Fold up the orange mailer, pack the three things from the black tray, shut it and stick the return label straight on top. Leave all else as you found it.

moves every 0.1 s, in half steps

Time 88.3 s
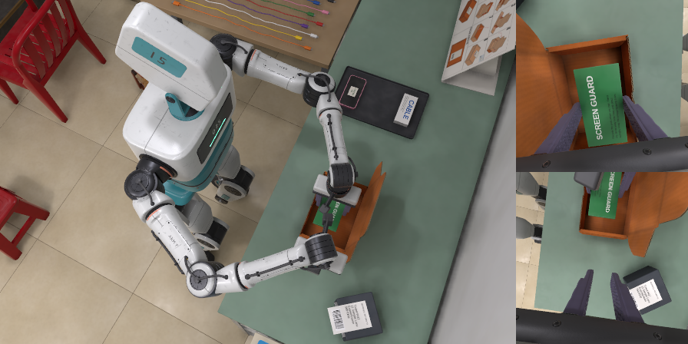C568 R523836318504599510592500461032e452799301 L539867368500600500408501538075e528812442

L501564498
L503578499
L503574497
L501562498
L500548500
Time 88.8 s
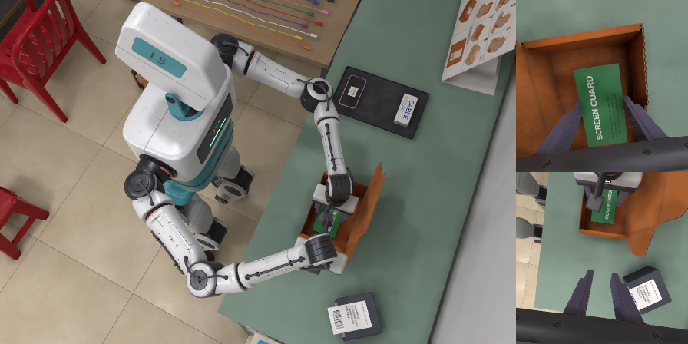C568 R523836318504599510592500461032e452800301 L540884368500600500408500538075e527820442

L500526500
L500508500
hold
hold
L500502500500500500511
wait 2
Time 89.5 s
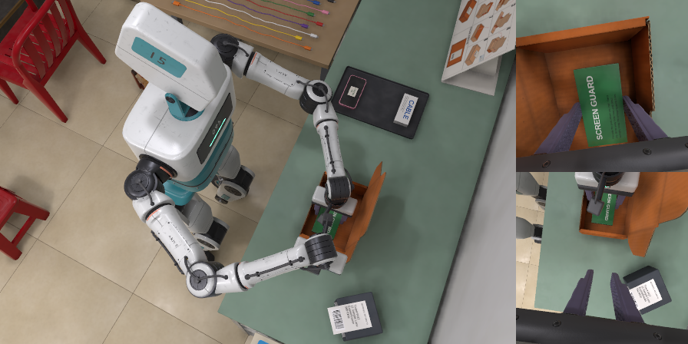C568 R523836318504599510592500461032e452800301 L539889368500600500408500538078e526822442

hold
hold
hold
L500476500
L497432501
L500404508
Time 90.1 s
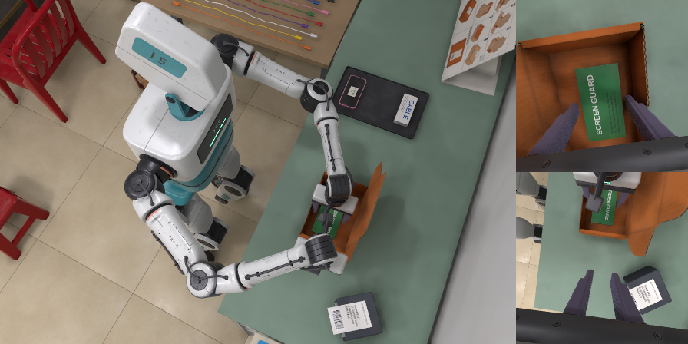C568 R523836318504599510592500461032e452800301 L539883368500600500408500538086e527819442

L505404523e515452519
L516430549e521462540
L530464577e525482573
L537490596
L540496601
